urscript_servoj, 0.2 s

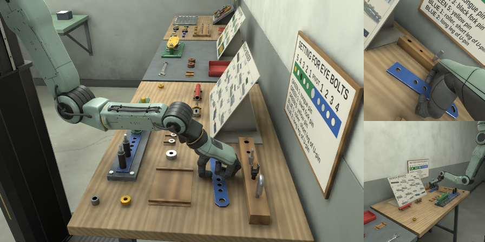R joints 0 14 85 14 -65 -24, 664 62 -2, 0 0 -100, 93 37 0, 20, tips 22 28 129, 23 82 130, 8 53 77, -13 50 69. Torso joints 740. Base. Camera 824 -647 626, -32 80 -50, 93 36 -1
servoj([0.0008, 0.2447, 1.4907, 0.2451, -1.1372, -0.4116])
rq_move(211)
set_thumb([0.022, 0.028, 0.129])
set_index([0.023, 0.082, 0.130])
set_middle([0.008, 0.053, 0.077])
set_ring([-0.013, 0.050, 0.069])
set_torso([0.740])
set_base([0.000, 0.000, 0.0000])

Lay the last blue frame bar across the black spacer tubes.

servoj([0.0009, 0.2435, 1.4964, 0.2449, -1.1405, -0.4105])
rq_move(244)
set_thumb([0.024, 0.051, 0.120])
set_index([0.027, 0.059, 0.120])
set_middle([0.008, 0.054, 0.076])
set_base([0.000, 0.000, 0.0004])
